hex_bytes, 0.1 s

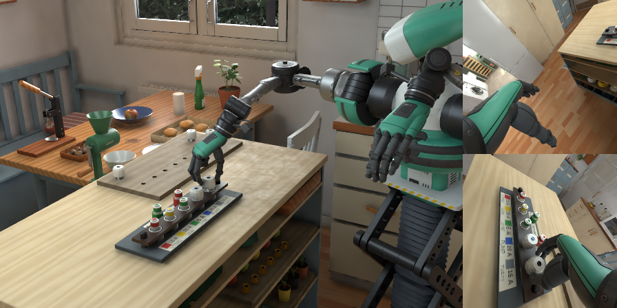R -81 668 1452, 0 100 1, -91 0 -41, 37, tips 15 21 124, 24 73 125, 6 72 125, -10 40 66, -22 39 60. L 314 449 1023, 0 100 0, 77 0 63, 96, tips 15 12 123, 21 -106 124, 4 -106 125, -13 -107 122, -28 -104 102. Base. Camera 747, -1 38 93, 100 2 0

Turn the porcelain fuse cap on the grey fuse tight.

7FE801807801801929B047FF7EB8018007EA8068007E8800800800800800800800800800800800800800000800800800800800800800800800800800800800800800800800800
